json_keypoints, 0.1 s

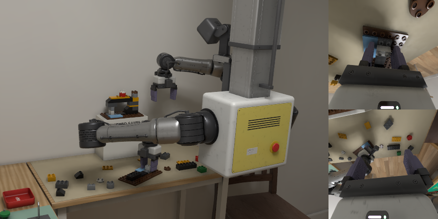R 528 37 311, 0 0 -100, 0 -100 0, 94. L 408 171 30, 0 0 -100, -92 -39 0, 43. Base. Camera -1098 1057 734, 82 -52 -24, -52 -85 5
{"right": {"points": [528.2, 37.0, 430.7, 528.2, 94.0, 310.7, 528.2, -20.0, 310.6]}, "left": {"points": [408.1, 171.1, 150.3, 378.9, 159.0, 30.3, 437.3, 183.4, 30.3]}, "base": [0.0, 0.0, 0.000]}

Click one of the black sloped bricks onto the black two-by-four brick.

{"right": {"points": [528.2, 37.0, 430.6, 528.2, 94.0, 310.6, 528.2, -20.0, 310.6]}, "left": {"points": [407.7, 171.3, 164.8, 378.6, 159.4, 44.7, 437.0, 183.8, 44.8]}, "base": [0.0, 0.1, 0.000]}
